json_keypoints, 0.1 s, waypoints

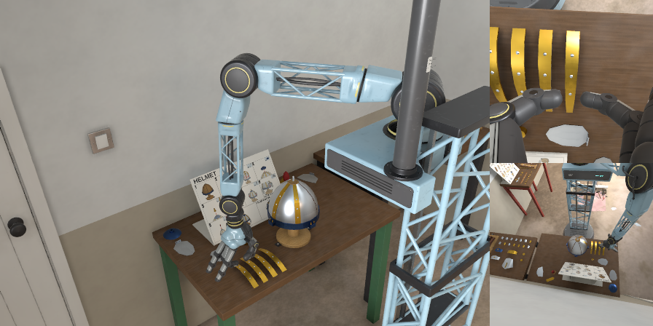R 484 345 64, -7 -2 -100, 1 100 -2, 24, tips 0 -25 158, 30 122 160, 0 22 160, -30 124 157. Base. Camera -583 1009 1200, 73 -48 -49, -58 -81 -6
{"arm": {"points": [492.3, 346.9, 183.3, 483.8, 323.1, 64.0, 484.4, 367.0, 63.3], "thumb": [0.0, -24.8, 157.8], "index": [30.3, 121.7, 159.7], "middle": [0.0, 22.5, 160.0], "ring": [-30.3, 124.4, 157.2]}, "base": [0.0, 0.0, 0.000]}

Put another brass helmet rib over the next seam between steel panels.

{"arm": {"points": [491.9, 345.2, 181.8, 482.7, 322.6, 62.2, 483.5, 367.5, 62.0], "thumb": [0.0, -24.7, 157.9], "index": [30.3, 125.7, 155.7], "middle": [0.0, 23.2, 159.9], "ring": [-30.3, 124.6, 157.6]}, "base": [0.4, 0.0, 0.000]}
